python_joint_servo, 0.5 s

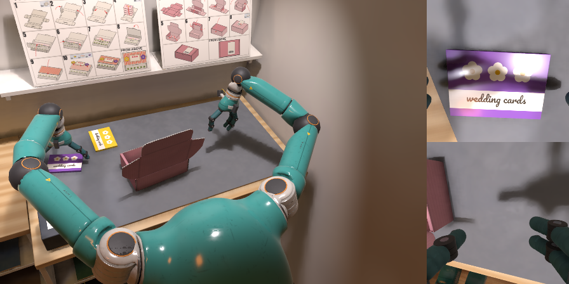R joints 100 80 -53 91 -72 97 -59, 536 -288 157, -2 24 -97, 11 -96 -24, 70, tips 0 -44 146, 12 43 147, -12 43 146. L joints 116 59 -93 56 -75 78 -85, 676 302 45, 7 -1 -100, -28 -96 -1, 126, tips 0 83 141, 12 -82 143, -12 -81 142. Torso joints 374. Base. Camera -293 276 1024, 60 -40 -69, -44 -89 13
right.servo_j([1.752, 1.404, -0.926, 1.582, -1.259, 1.689, -1.027])
right.gripper.move(0.070)
right.move_thumb(0.000, -0.044, 0.146)
right.move_index(0.012, 0.043, 0.147)
right.move_middle(-0.012, 0.043, 0.146)
left.servo_j([2.030, 1.029, -1.629, 0.986, -1.301, 1.353, -1.491])
left.gripper.move(0.126)
left.move_thumb(0.000, 0.083, 0.141)
left.move_index(0.012, -0.082, 0.143)
left.move_middle(-0.012, -0.081, 0.142)
torso.move(0.374)
base.move(0.000, 0.000, 0.000)

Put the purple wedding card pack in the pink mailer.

right.servo_j([1.751, 1.405, -0.925, 1.583, -1.258, 1.689, -1.027])
right.move_middle(-0.012, 0.042, 0.146)
left.servo_j([2.000, 0.992, -1.634, 0.936, -1.300, 1.358, -1.502])
left.move_thumb(0.000, 0.080, 0.143)
left.move_index(0.012, -0.079, 0.144)
left.move_middle(-0.012, -0.080, 0.143)
